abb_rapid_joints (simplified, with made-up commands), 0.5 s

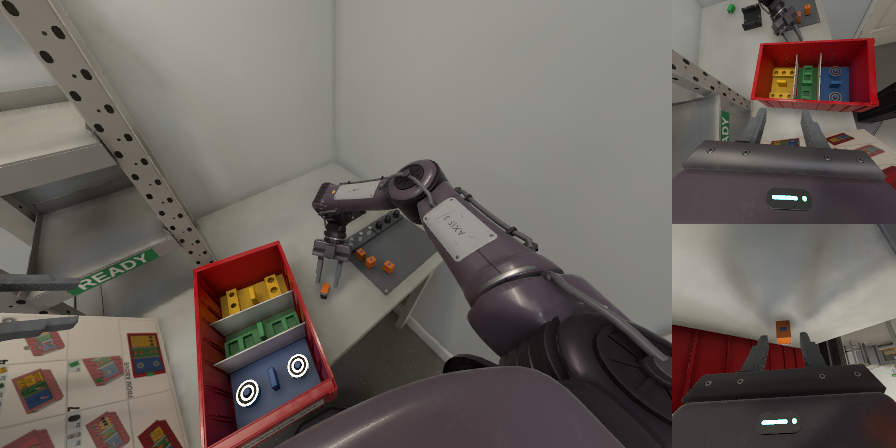R joints 86 19 -130 51 -71 65 -23, 472 -158 31, -56 44 -71, -62 -78 1, 45. L joints 98 88 -72 119 -77 36 -136, 423 259 336, 22 -60 -77, -97 -7 -23, 50. Torso joints 787. Base. Head -24 45. Camera 130 -32 645, 64 -29 -71, -41 -91 0
T_ROB_R: MoveAbsJ [86.0,18.6,-130.2,51.2,-70.7,64.7,-22.9], v10, fine, tool0;
T_ROB_R: g_MoveTo 44.8;
T_ROB_L: MoveAbsJ [97.9,87.8,-71.6,119.2,-76.6,35.5,-136.3], v10, fine, tool0;
T_ROB_L: g_MoveTo 49.8;
Set_torso [787.3];
Set_base [0.0,0.0,0.0];
Set_head [-24.3,45.1];

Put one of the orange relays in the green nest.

T_ROB_R: MoveAbsJ [83.2,20.8,-125.1,54.5,-69.4,58.5,-20.0], v60, fine, tool0;
T_ROB_R: g_MoveTo 4.8;
T_ROB_L: MoveAbsJ [97.9,87.8,-71.6,119.1,-76.6,35.5,-136.3], v10, fine, tool0;
Set_base [0.0,-0.1,0.0];
Set_head [-24.2,45.1];
